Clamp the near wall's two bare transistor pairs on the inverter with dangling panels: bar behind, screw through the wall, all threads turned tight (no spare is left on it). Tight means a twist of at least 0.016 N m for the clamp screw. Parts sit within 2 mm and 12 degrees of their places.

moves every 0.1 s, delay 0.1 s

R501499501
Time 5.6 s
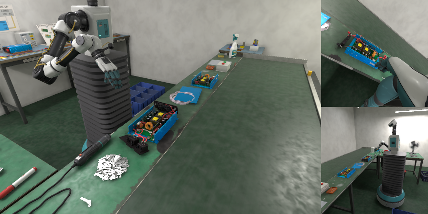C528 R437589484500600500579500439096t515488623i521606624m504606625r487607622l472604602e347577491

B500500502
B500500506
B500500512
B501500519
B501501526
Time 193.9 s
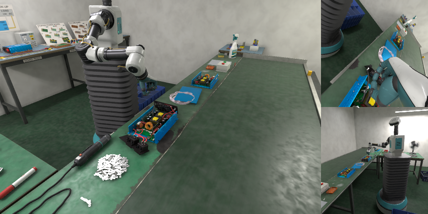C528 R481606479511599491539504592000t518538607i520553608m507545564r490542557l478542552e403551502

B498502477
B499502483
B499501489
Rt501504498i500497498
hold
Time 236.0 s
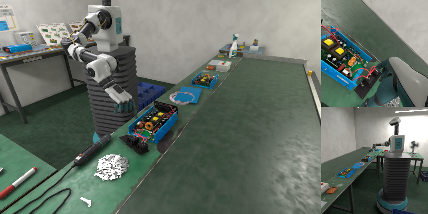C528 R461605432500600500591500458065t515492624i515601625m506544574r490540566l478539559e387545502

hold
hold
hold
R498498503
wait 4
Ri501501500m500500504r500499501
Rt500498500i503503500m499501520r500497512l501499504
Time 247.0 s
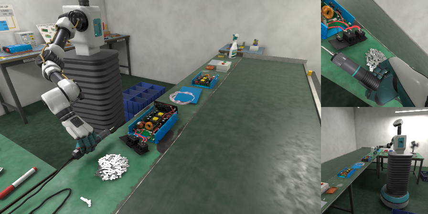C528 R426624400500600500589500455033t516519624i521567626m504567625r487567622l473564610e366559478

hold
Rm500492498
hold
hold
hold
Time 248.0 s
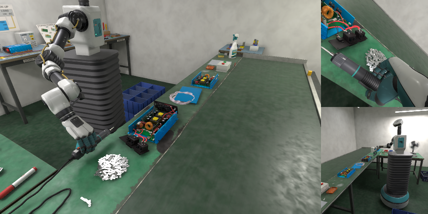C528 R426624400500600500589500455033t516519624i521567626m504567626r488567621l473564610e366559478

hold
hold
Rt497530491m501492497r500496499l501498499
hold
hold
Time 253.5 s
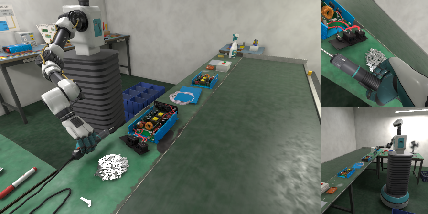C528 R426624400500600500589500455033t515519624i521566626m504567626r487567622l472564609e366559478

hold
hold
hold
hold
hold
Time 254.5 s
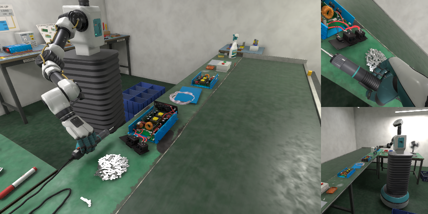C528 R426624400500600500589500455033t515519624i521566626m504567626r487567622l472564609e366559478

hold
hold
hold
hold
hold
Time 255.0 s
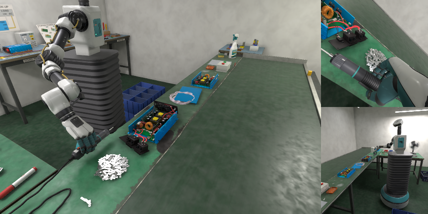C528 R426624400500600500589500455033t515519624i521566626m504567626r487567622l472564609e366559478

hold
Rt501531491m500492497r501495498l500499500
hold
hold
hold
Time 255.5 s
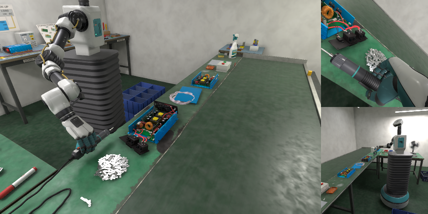C528 R426624400500600500589500455033t515519624i521566626m504567626r488567621l472564609e366559478

hold
hold
hold
hold
hold
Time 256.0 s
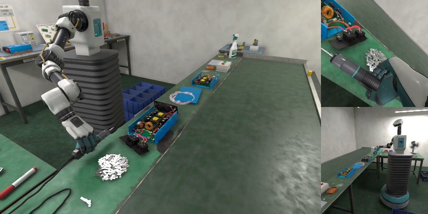C528 R426624400500600500589500455033t515519624i521566626m504567626r488567621l472564609e366559478

hold
hold
Rr500496499
hold
hold
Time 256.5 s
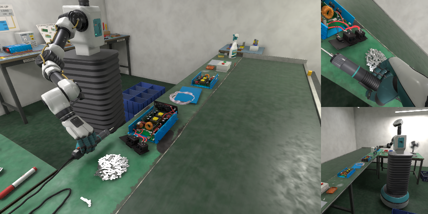C528 R426624400500600500589500455033t515519624i521566626m504567626r488567621l472564609e366559478

hold
hold
hold
hold
hold
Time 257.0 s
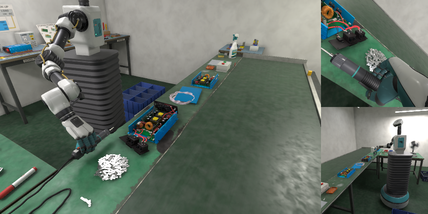C528 R426624400500600500589500455033t515519624i521566626m504567626r488567621l472564609e366559478

hold
hold
hold
hold
hold
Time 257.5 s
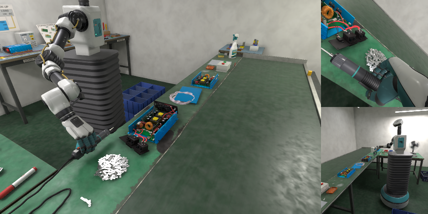C528 R426624400500600500589500455033t515519624i521566626m504567626r488567621l472564609e366559478

hold
hold
hold
hold
hold
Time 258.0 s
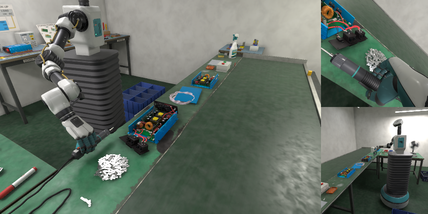C528 R426624400500600500589500455033t515519624i521566626m504567626r488567621l472564609e366559478

hold
hold
hold
hold
hold
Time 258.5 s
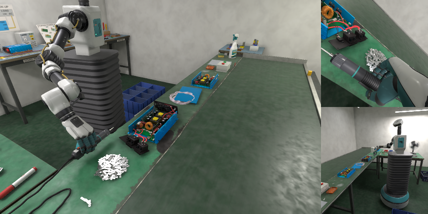C528 R426624400500600500589500455033t515519624i521566626m504567626r488567621l472564609e366559478

Rt499531491
hold
hold
hold
hold
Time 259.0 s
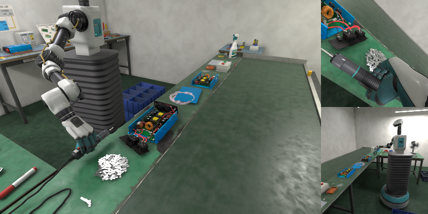C528 R426624400500600500589500455033t515519624i521566626m504567626r488567621l472564609e366559478

hold
hold
hold
hold
hold
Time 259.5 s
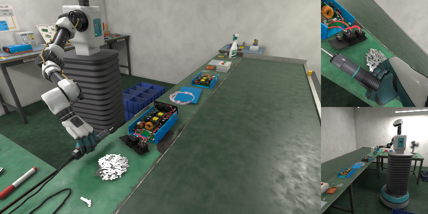C528 R426624400500600500589500455033t515519624i521566626m504567626r488567621l472564609e366559478

hold
hold
hold
hold
hold
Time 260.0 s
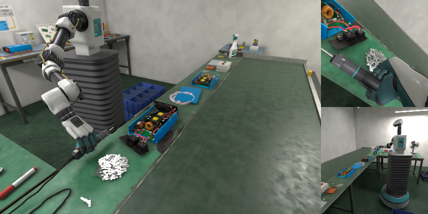C528 R426624400500600500589500455033t515519624i521566626m504567626r488567621l472564609e366559478

hold
hold
hold
hold
hold
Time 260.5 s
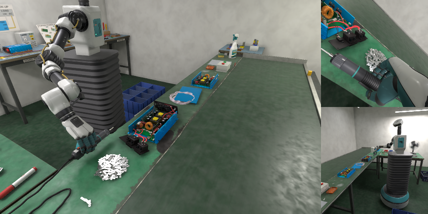C528 R426624400500600500589500455033t515519624i521566626m504567626r488567621l472564609e366559478

hold
hold
hold
hold
hold
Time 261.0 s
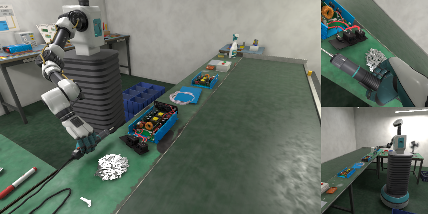C528 R426624400500600500589500455033t515519624i521566626m504567626r488567621l472564609e366559478

hold
hold
hold
hold
hold
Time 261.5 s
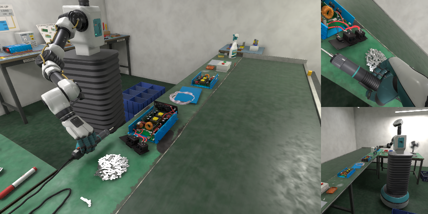C528 R426624400500600500589500455033t515519624i521566626m504567626r488567621l472564609e366559478

hold
hold
hold
hold
hold
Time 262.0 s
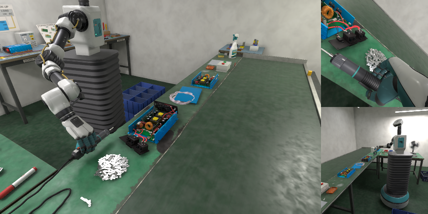C528 R426624400500600500589500455033t515519624i521566626m504567626r488567621l472564609e366559478

hold
hold
hold
hold
hold
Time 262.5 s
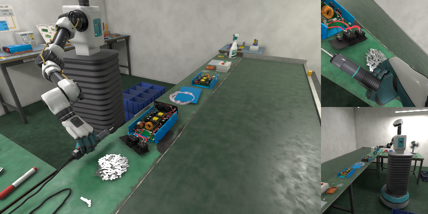C528 R426624400500600500589500455033t515519624i521566626m504567626r488567621l472564609e366559478

hold
hold
hold
hold
hold
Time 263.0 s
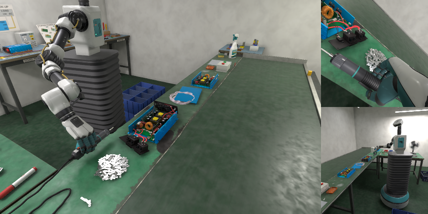C528 R426624400500600500589500455033t515519624i521566626m504567626r488567621l472564609e366559478

hold
hold
hold
hold
hold
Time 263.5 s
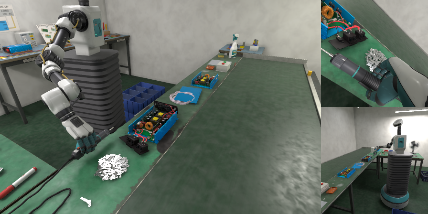C528 R426624400500600500589500455033t515519624i521566626m504567626r488567621l472564609e366559478

hold
hold
R510495519501500500500
R521495537502500499500
R526496548
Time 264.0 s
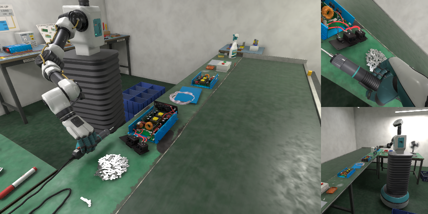C528 R428624401500600500589500455033t515518624i521566626m504567626r487567621l472564609e364559478

R525496547
R519497544500505500500
R510498542501511500500
R501498537501514500500
R495497532501515499500
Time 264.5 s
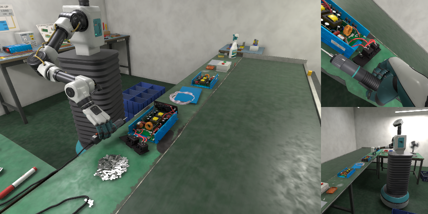C528 R438624424500600501586500449033t515519624i521566626m504567626r487567621l472564609e352561482

R493497527500516499500
R492498526500516500500
R493498525501515500500
R493498524501515500500
R493499523500515500500
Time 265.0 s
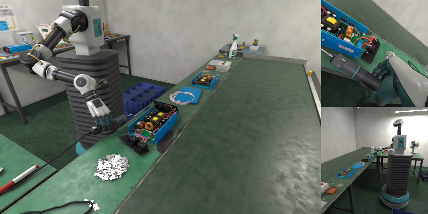C528 R435624437501600501570500429033t514518624i521566626m504567626r487567621l472564609e342560483

R493499523500515500500
R494499523500515500500
R495498522500516500500
R495499521500516500500
R495499520500515500500
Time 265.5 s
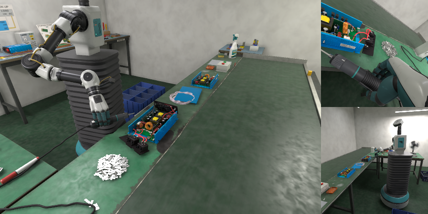C528 R431625448502600501549500413033t514518624i521566626m504567626r487567621l472565609e340567490

R496499521501515500500
R497499521501515500500
R498499521500516500500
R498500520500515501500t501531491m501492498r500496499
R499499514500510501500
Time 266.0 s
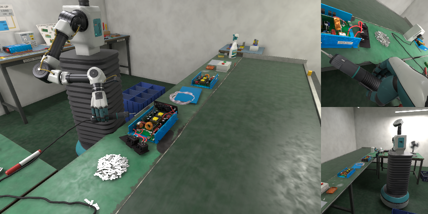C528 R429626458503600501523500403033t514518624i521566626m504567626r487567621l472565609e343581502

R500498507500505500500
hold
hold
hold
hold
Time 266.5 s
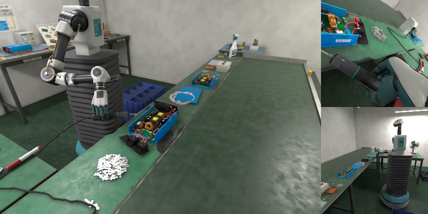C528 R429627461502600500514500401033t514519624i521566626m504567626r487567621l472565609e346587508

hold
R501498500
R501498499
R501498499t502531491r501496499
hold
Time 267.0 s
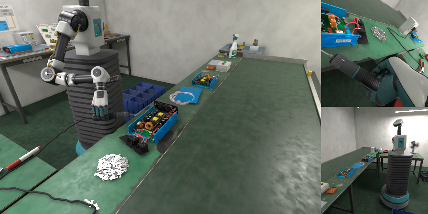C528 R429627461502600501514500401033t514519624i521566626m504567626r487567621l472565609e346587508

hold
hold
hold
hold
hold
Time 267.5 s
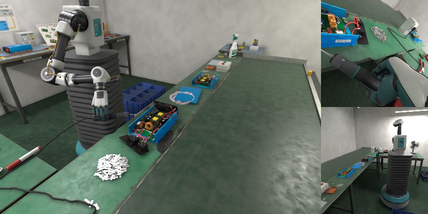C528 R429627461502600500514500401033t515519624i521566626m504567626r488568621l472565609e346587508

hold
hold
hold
hold
hold
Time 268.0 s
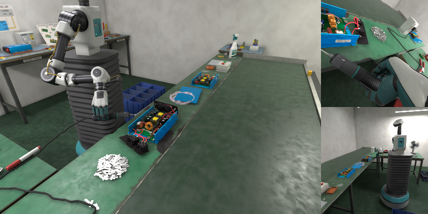C528 R429627461502600501514500401033t515519624i521566626m504567626r488568621l472565609e346587508

hold
hold
hold
hold
hold
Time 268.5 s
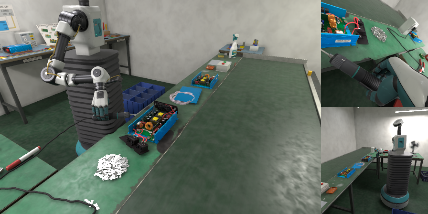C528 R429627461502600501514500401033t515519624i521566626m504567626r488568621l472565609e346587508

hold
hold
Rt503531491m501492497
hold
hold
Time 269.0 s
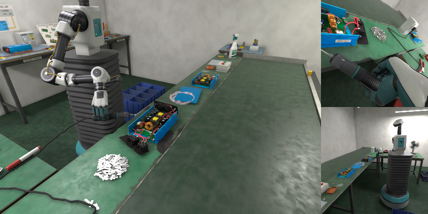C528 R429627461502600501514500401033t515519624i521566626m505567626r488567621l472565609e346587508

hold
hold
hold
hold
hold
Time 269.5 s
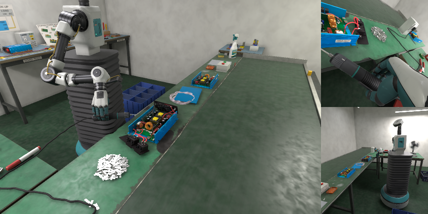C528 R429627461502600501514500401033t516519624i521566626m505567626r488567621l473565609e346587508

hold
hold
hold
hold
hold
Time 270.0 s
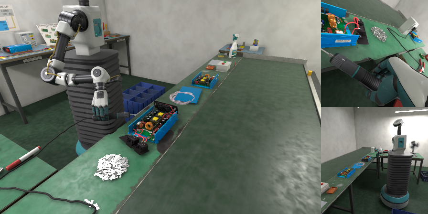C528 R429627461502600501514500401033t516519624i521566626m505567626r488567621l473565609e346587508

hold
hold
hold
hold
hold
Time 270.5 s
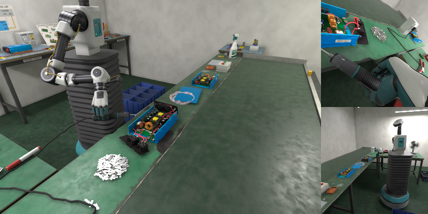C528 R429627461502600501514500401033t516519624i521566626m505567626r488567621l473565609e346587508

hold
hold
hold
hold
hold
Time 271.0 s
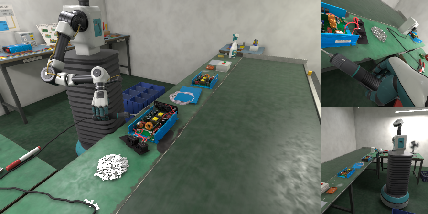C528 R429627461502600501514500401033t516519624i521566626m505567626r488567621l473565609e346587508

hold
hold
hold
hold
hold
